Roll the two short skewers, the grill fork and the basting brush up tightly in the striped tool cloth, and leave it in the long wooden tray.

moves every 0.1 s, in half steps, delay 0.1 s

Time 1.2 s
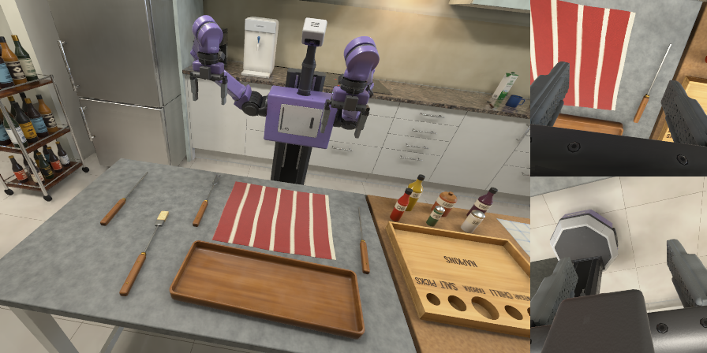C533 R454579480500600500401500513094e436562553 L562578433500600500599500487094e593561502

hold
R500496500 L500496500e500496500
R500488500e500488500 L500488500e500488500
R500476500e500476500 L500474500e500476500
R502462501e500462500 L500460500e500462500
R502448501e502450501 L500448500e498456496
R502436501e506440499 L500436500e491464488
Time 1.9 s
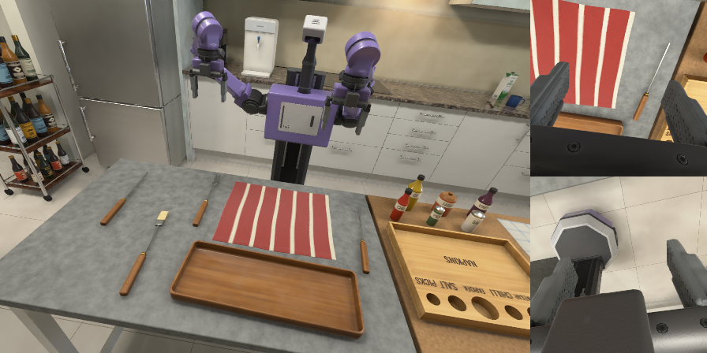C533 R454575480500600500401500513094e437556553 L562574433500600500599500487094e593555502

R500432500e507438500 L500434500e488466486
R500438500e504440501 L501438498e492458491
R500440500e503442500 L500442500e495452496
R500444500e500444500 L500444500e498448499
R500444500e500446500 L500444500e500446500
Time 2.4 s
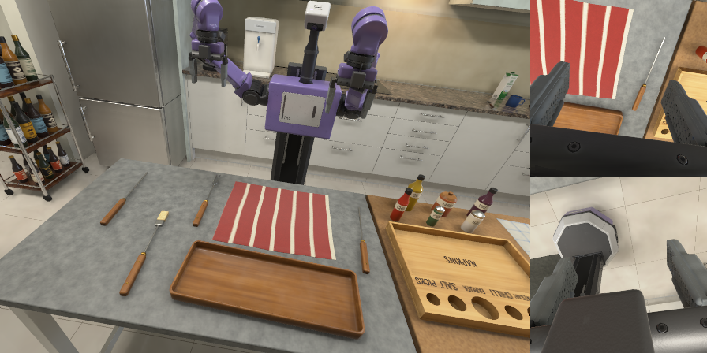C533 R454562480500600500401500513094e437546553 L562561433500600500599500487094e591548500

R500446500e500446500 L500444500e502442501
R500444500e500444500 L500442500e500446500
R500444500e500444500 L500444500e502442501
R502442501e500444500 L500444500e500444500
R502444501e500446500 L500444500e500442503
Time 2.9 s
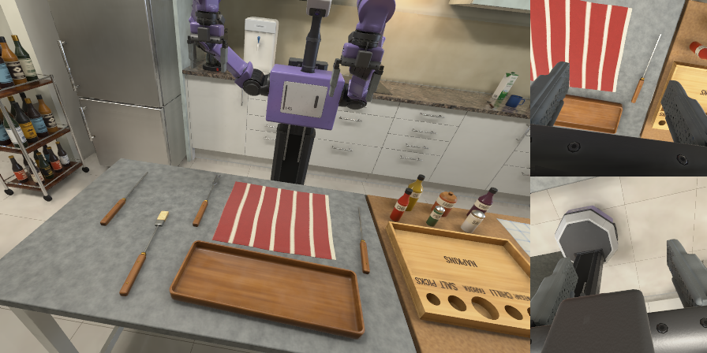C533 R454549480500600500401500513094e437531553 L562548433500600500599500487094e592534500

R502444501e500444500 L500444500e500444500
R500444500e500444500 L500444500e500444500
R500446500e500446500 L500446500e503440502
R500452500e496450499 L503452500e509430512
R500466500e493462500 L503464500e512430514
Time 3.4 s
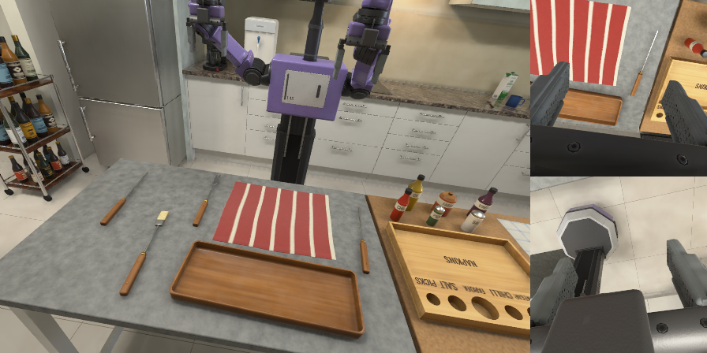C533 R454537480500600500401500513094e437520553 L562536433500600500599500487094e592521500

R500480500e494476501 L500478500e509452512
L500490500e504478505
Le502496501
R500498500
hold
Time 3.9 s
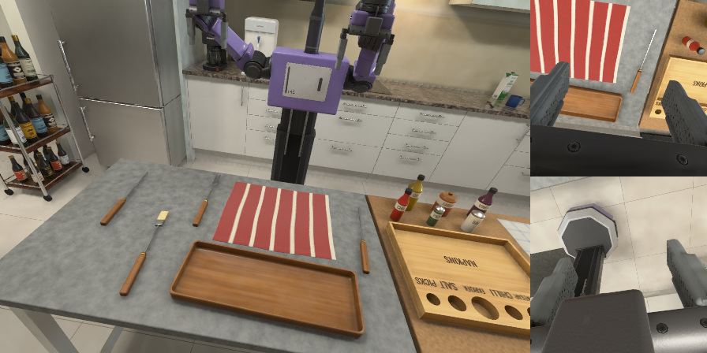C533 R454534480500600500401500513094e436517553 L562533433500600500599500486094e593515502

hold
hold
B503500500
B512500500
B525500501
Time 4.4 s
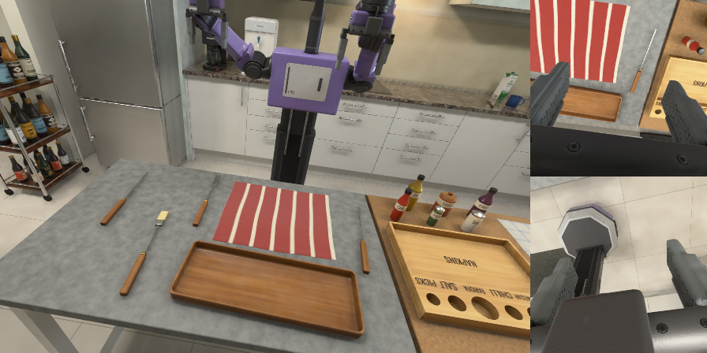C533 R454533480500600500401500513094e436516551 L562532433500600500599500487094e593515500

B538500501
B549500501
B558500501
B564500502
B568500502
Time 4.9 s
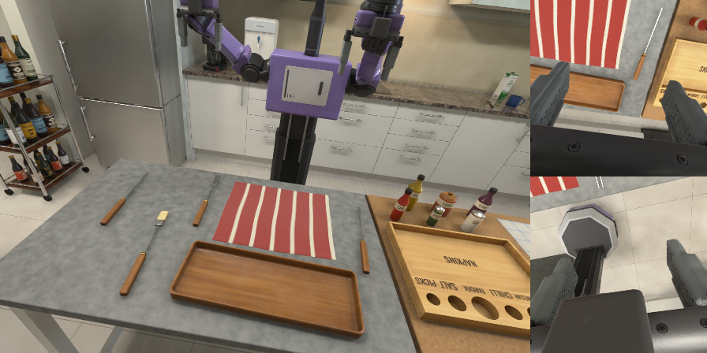C533 R452533460500600500401500513094e434517533 L560532413500600500599500487094e591515482

B569500502
B567500501
B563500501
B556500501
B547500501
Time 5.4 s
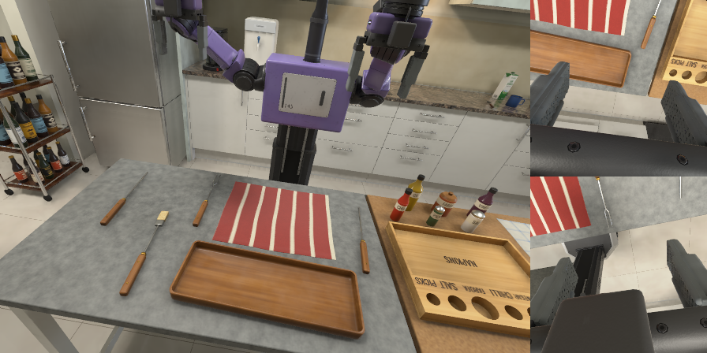C533 R447534422500600500401500513094e429516493 L556533376500600500599500487094e586515443

B536500501
B524500501
B511500501
hold
hold
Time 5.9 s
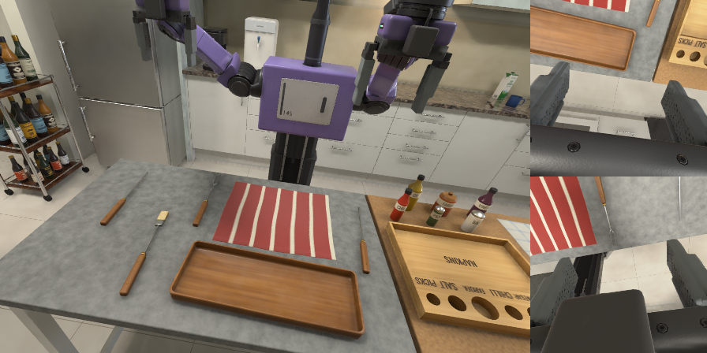C533 R446534408500600500401500512094e428516482 L555533362500600500599500488094e585515432

hold
hold
hold
hold
hold
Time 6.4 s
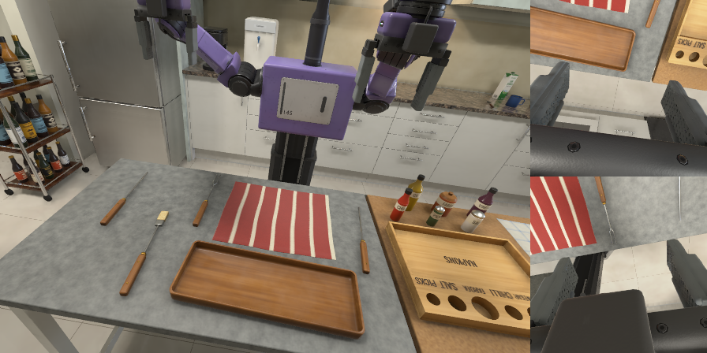C533 R446533409500600500401500512094e428516482 L555533363500600500599500488094e585515433

hold
hold
hold
hold
hold
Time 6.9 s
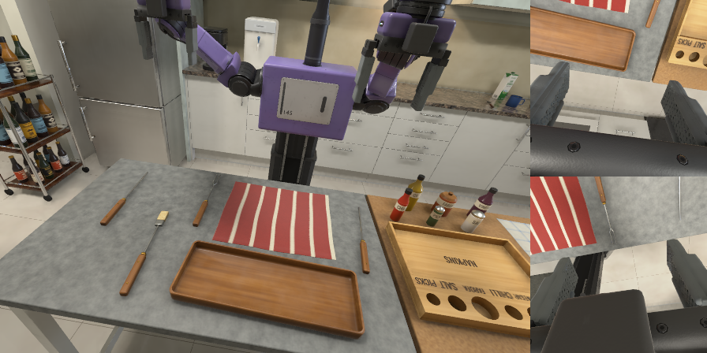C533 R446533410500600500401500512094e428516482 L555532364500600500599500488094e585515432

R498500499
R492504494499496504500
R484512485497492510500
R472520471495486519500
R462526458493480525500
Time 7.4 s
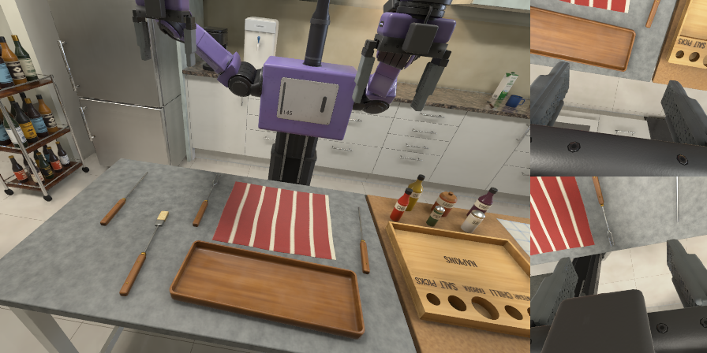C533 R445534409498600500401498511094e428516482 L555532364500600500599500488094e585515432

R450530447493472532500
R441534439495466539500
R432534428495458546500
R425536417496452555500
R422534408498444562500e510504470
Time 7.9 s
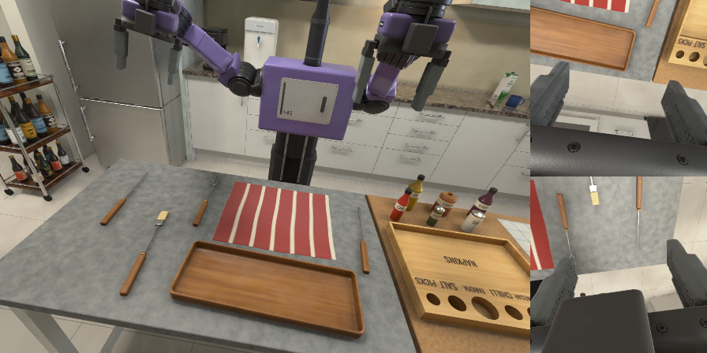C533 R434541397475597493404474491094e429517477 L555532364500600500599500488094e585515432

R422532398503436568500
R428526387508426574500
R438524377515418579500
R455524368520412586500
R477526359526406591500e514518455
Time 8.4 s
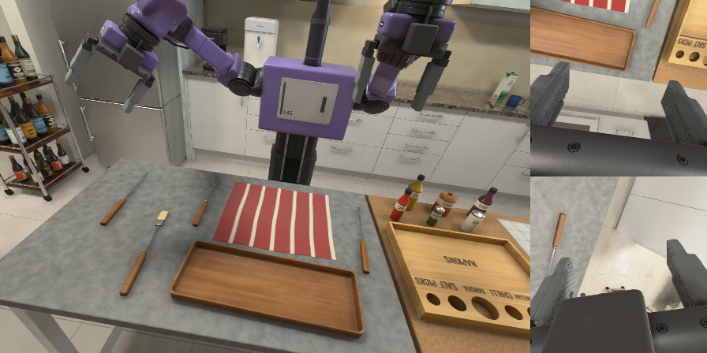C533 R418547375439575474442436450094e431519470 L555532364500600500599500488094e585515432

R503530354531400594500e516520457
R532538353537394599500e516522457
R561550358542390603500e514526458
R591562365544386607500e514526458
R618580382546382608500e515526461
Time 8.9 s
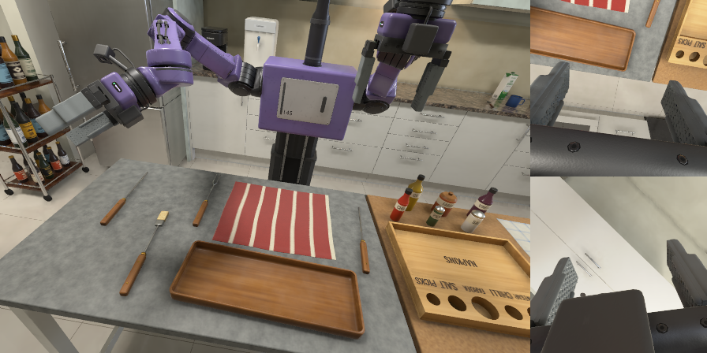C533 R419555345432539438537445425094e435524460 L555533363500600500599500488094e585515432

R640600403547380609500
R650618429547380609500
R646628453546380611500
R628624474540384612500
R600612488536388614500
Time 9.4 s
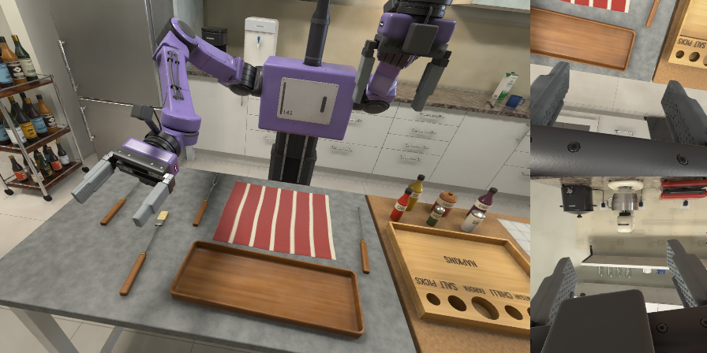C533 R446575324478528407596525485094e439529451 L555533363500600500599500488094e585515433

R568598499529392613500
R538588509526394611500
R517586521523398608500e507526480
R496586532524400604500e513522480
R483584542524402597500
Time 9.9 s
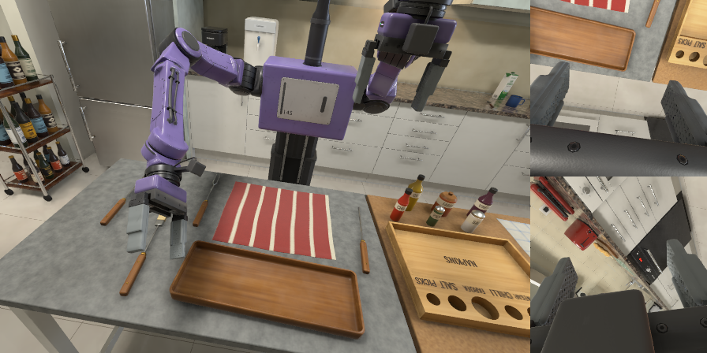C533 R461597324520550416529579554094e442534446 L555533363500600500599500488094e585515433

R467580553526406591500
R457574560528410585500
R444566563529416577500
R436558564531420569500
R433546565532426560500
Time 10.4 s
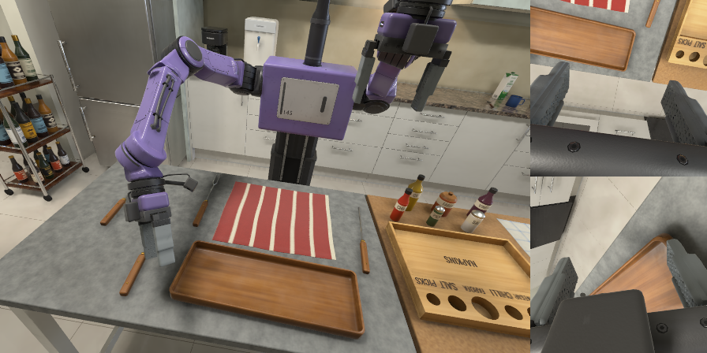C533 R454614335524580446438556555094e444538442 L555533363500600500599500488094e585515433

R433536562531434554500
R436526557532442547500
R438518551530450540500
R445510546527456533500
R452506539524464528500
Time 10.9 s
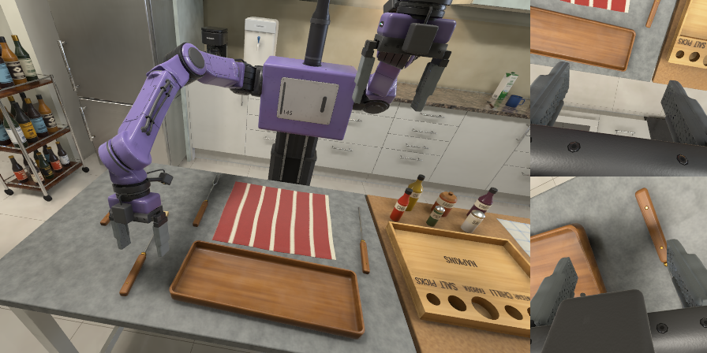C533 R440622347508596475403514522094e446541440 L555533364500600500599500488094e585515433

R461502531519472522500
R472500524515480517500
R482500514510488510500
hold
R499500502
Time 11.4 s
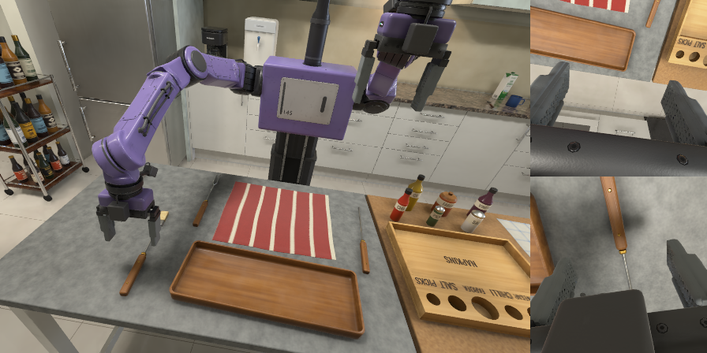C533 R432622354497599489400497502094e448542439 L555533364500600500599500488094e585515433

hold
hold
hold
R501518498500500500460 L506522505500522500460
R501540498500500500460 L515546507500546500460
R501568496501500498462 L526580512500576500460
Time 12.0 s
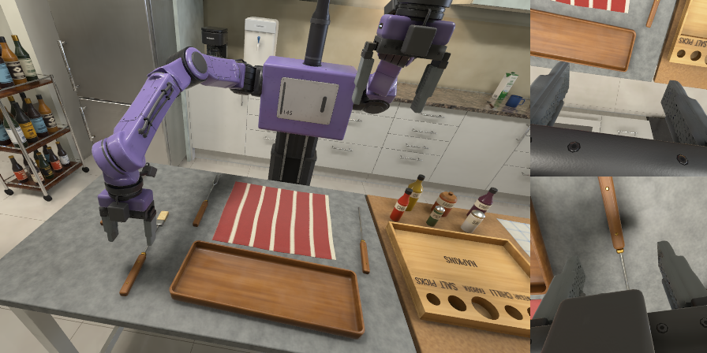C533 R431624354496599490400496501061e448543439 L555534364500600500598500482079e585514433

R502582494 L533602516500598500474
R500586493 L538616519500614500500
R500576493 L538622519500620500500e585482514
R499560494 L538624519500622500500
R500544497 L538624519500622500500
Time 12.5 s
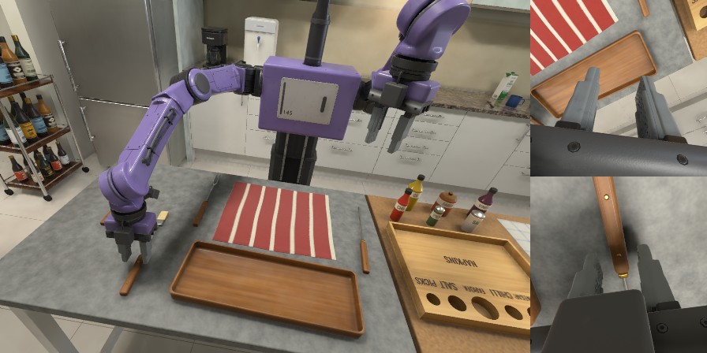C533 R432640353497599490400497501038e450555435 L562557367501600500560500420038e599503441

R500526497 L540624520500622500500
R498512499498500499462 L540624520500622500500
L538624519500622500500
R500500500 L538624519500622500500e584556466
L538622519500622500500
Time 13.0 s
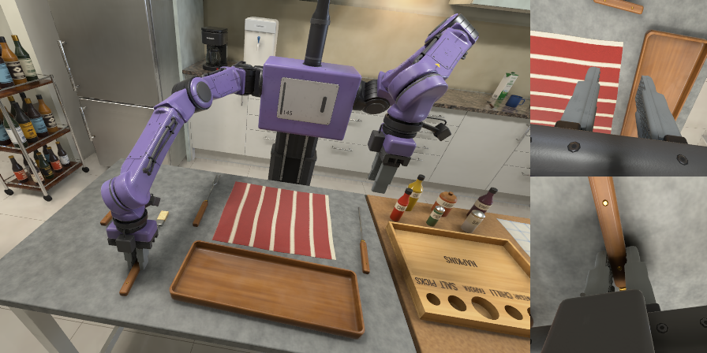C533 R431645352497599490400497501017e451560434 L571584371500600500474500404038e618508437

R500494500 L538622519500622500500
R502470501 L538624519500622500500
R505442506499498502500 L538624519500620500500
R527422521502490501500 L540622520500620500500e560584478
R555420537502478501500 L538616519500614500500e555586481
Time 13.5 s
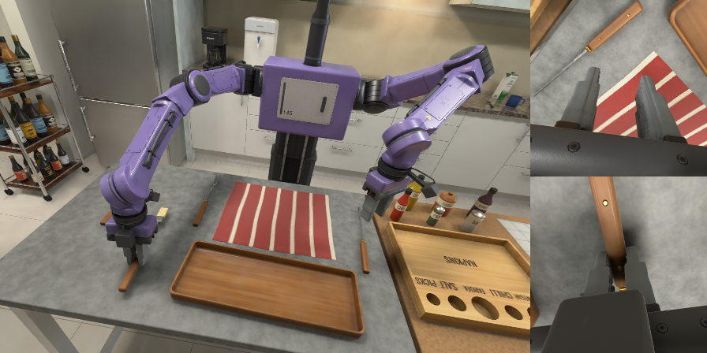C533 R432639353497599489400497501017e450556435 L579611375500600500408500461038e633523431

R595442553503464500500 L532598517499598502500e544574488
R623470564506452499500 L526576512499576502500
R641492570506444499500 L514544508499546502500
R645498571506442499500
R645500571504442498500 L502504501
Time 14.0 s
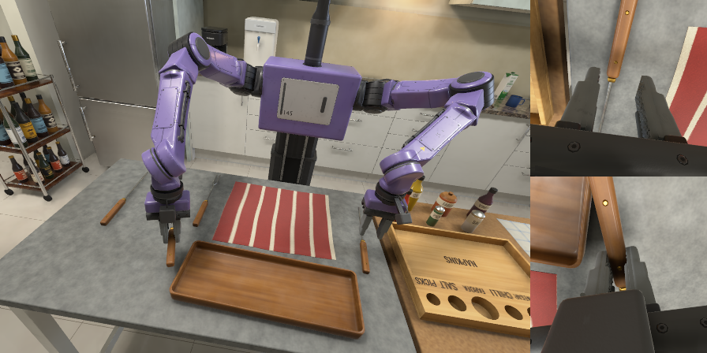C533 R457630366500600491406497467017e450532442 L585628378500600500402500521038e642538428

R646500572504442498500e523460510 L500500500
R646500572504442498500
R646500572504442498500
R645500571504440498500
R645500571502442497500
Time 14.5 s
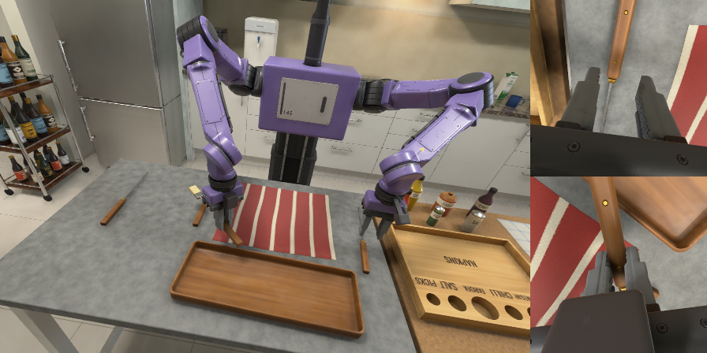C533 R488630381504600494428499431017e457524443 L585628378500600500402500521038e642538428

R645498571502442497500
R645498571501442496500e543492490
R643498569501442496500
R643502569499442494500
R637508567499444494500
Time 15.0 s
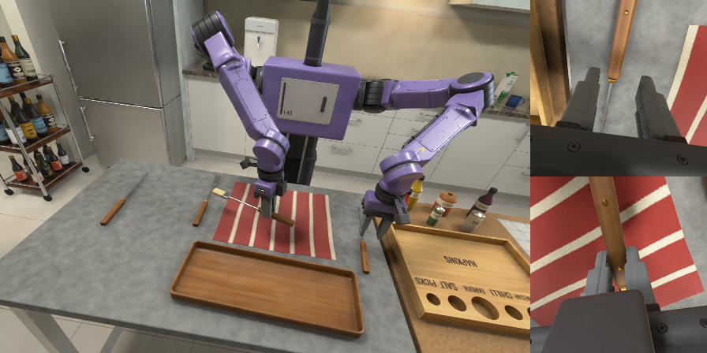C533 R516630394508600497460500408017e465521442 L585628378500600500402500521038e642537428

R628518563499450494500
R590544544500464497500
R550568523e542542472
R517572508
R502558501
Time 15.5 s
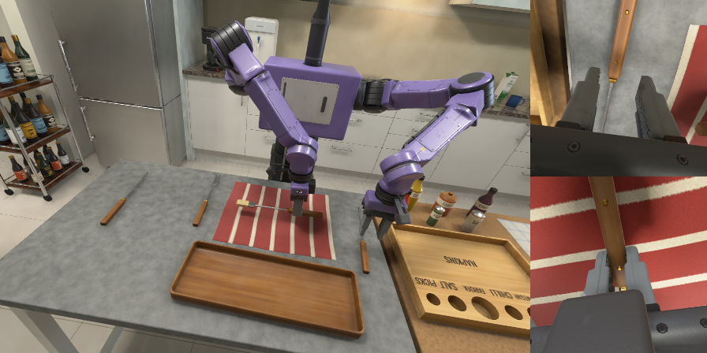C533 R537638404510599499488500401017e478525437 L585628378500600500402500521038e642537428

R498532499498500499500
hold
hold
hold
hold
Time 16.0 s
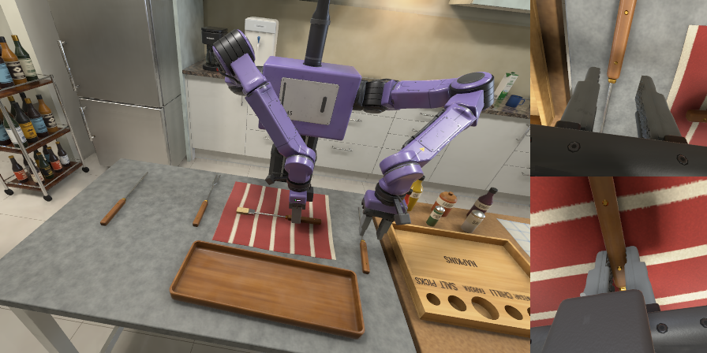C533 R537644404511599499488500401017e480530435 L585628378500600500402500521038e642538428

R499500502500500500510
R500500500500500500508
R500498500
R500498500
R499496502
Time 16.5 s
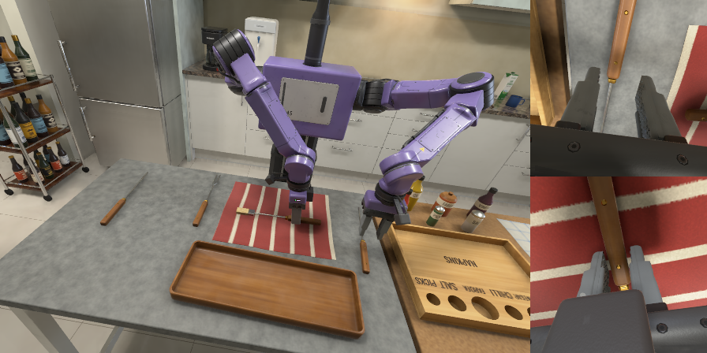C533 R537644404511599499488500401025e480530435 L585628378500600500402500521038e642538428

R497480500
R492458501500502500500
R474434501502510501500
R449424504503524502500
R411438508506548502500
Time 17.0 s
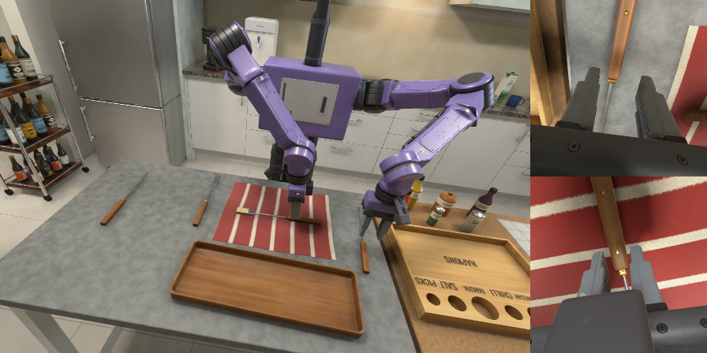C533 R533635404510599498483500402025e475523439 L585628378500600500402500521038e642538428

R379464510508568503513e435448549
R355486512509582504500
R347494512509588504500
R347494512508590506500
R349494513508590506500
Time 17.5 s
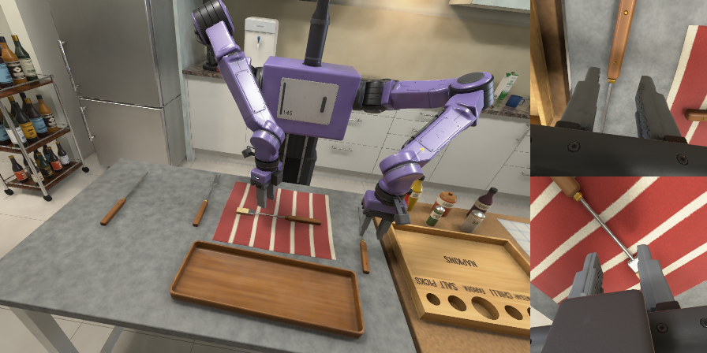C533 R508630406508600499438504422038e465515447 L584628378500600500402500521038e642538428

R349494513507590508500
R347494512505590506500e460478545
R346494510505588506500e463482542
R351494510505586506500e466486537
R371496510502574507500e478490529
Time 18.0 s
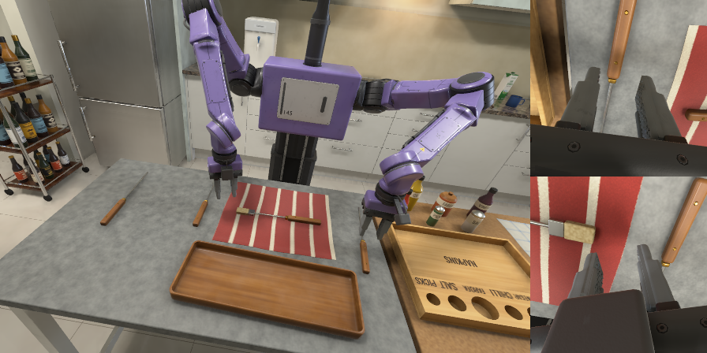C533 R476628409504600499403504477038e455509458 L585628378500600500402500521038e642538428

R401496507502558507500
R441498505501534506500
hold
hold
hold
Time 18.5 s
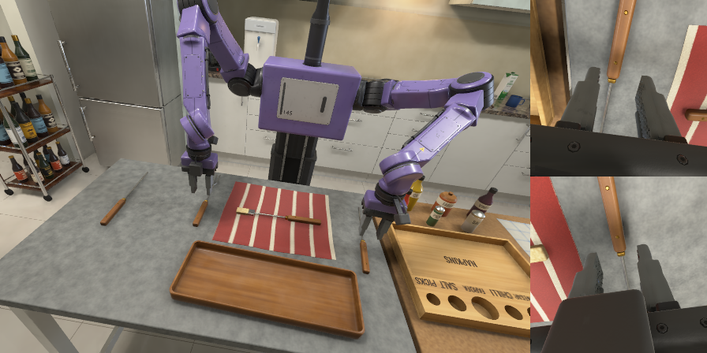C533 R460628410501600500400501509038e452507462 L585628378500600500402500521038e642538428

R500522500500500500500
R501546498
R503570500
R504578498
R503568500
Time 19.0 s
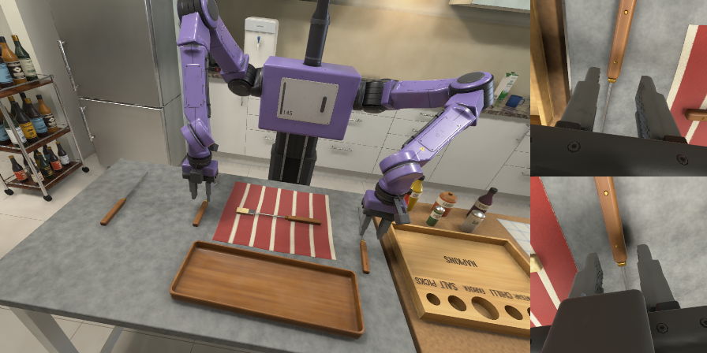C533 R460636410501600500400501509038e453510458 L584628378500600500402500521038e642538428

R501552498
R500530500
R500514500500500500462
R500504500
hold
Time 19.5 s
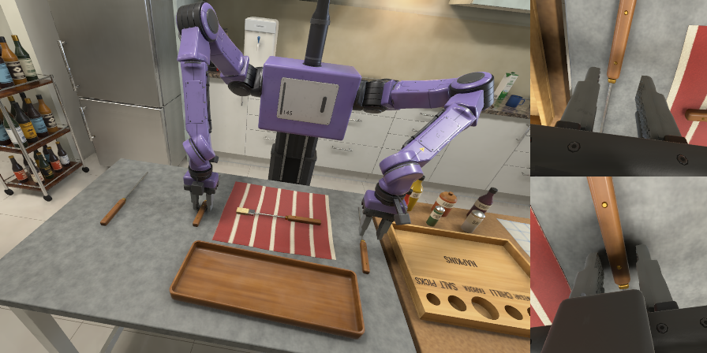C533 R460644410501600500400501509020e454516451 L585628378500600500402500521038e642538428

R500502500
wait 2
R500496500
R499474502
R503448500500504500500
R520424497500520500500
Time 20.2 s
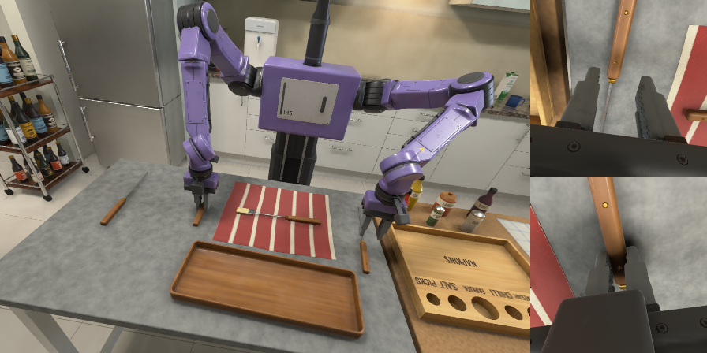C533 R460644410501600500400501509017e454516451 L585628378500600500402500521038e642538428

R543418493500544500500
R577438486500576500500
R601468479500600500500e603474488
R615492478503616500500
R619500476501620498500
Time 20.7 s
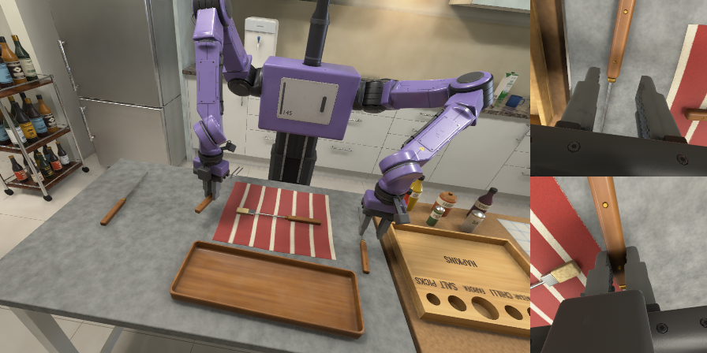C533 R473630407500600500415500553017e470506455 L585628378500600500402500521038e642537428

R619500476501622498500
R618502477498622499500
R613512478500616500500e604522489
R601528479500604500500e570530481
R569552485500572500500e527540465
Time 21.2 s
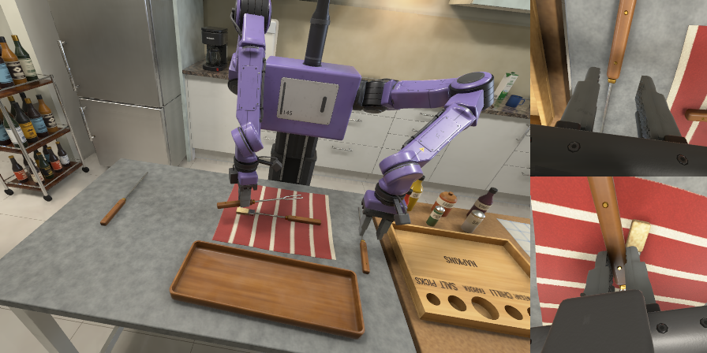C533 R496630403500600500480500598017e492508452 L585628378500600500402500521038e642537428

R536570492498538499500e504546458
R510568497
R500550500
R500526500e495518484
hold
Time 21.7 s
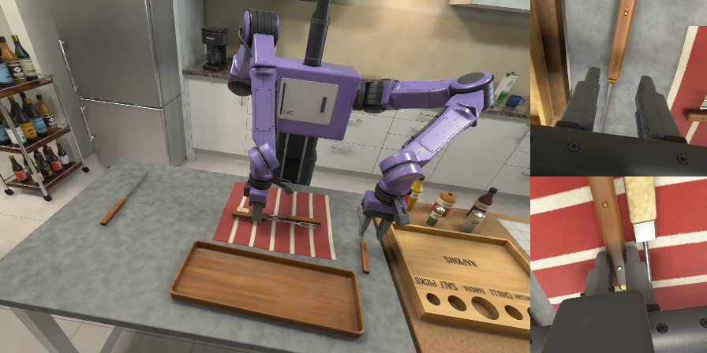C533 R505643400501600500512500599017e496517445 L584628378500600500402500521038e642538428

hold
hold
hold
hold
R499506502
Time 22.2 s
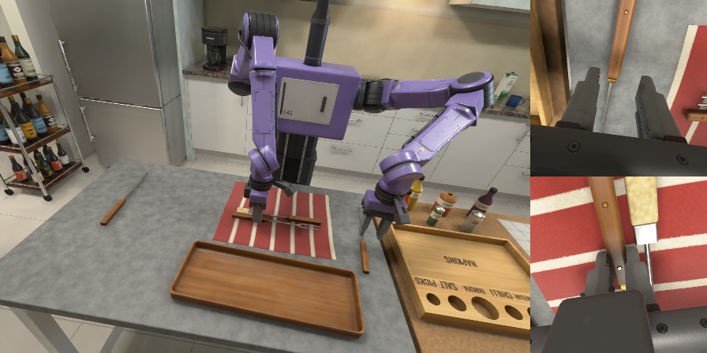C533 R505643400500600500512500599017e495517444 L585628378500600500402500521038e642537428

hold
R499506502500500500510 L500510500
R499506502500500500508 L502530501501502498500
R499498502 L502554501
R499480502 L503572502
